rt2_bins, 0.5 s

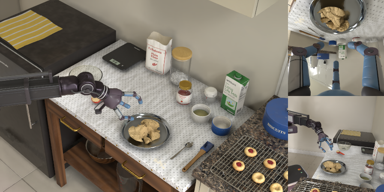R 191 -801 941, 13 -75 -65, 91 -17 37, 71, tips 0 -43 147, 38 22 147, -37 22 147. Camera -1162 -731 2146, 76 -7 -64, -5 -100 4

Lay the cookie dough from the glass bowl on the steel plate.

0 128 128 128 128 128 128 128 128 128 128 128 128 128 128 128 128
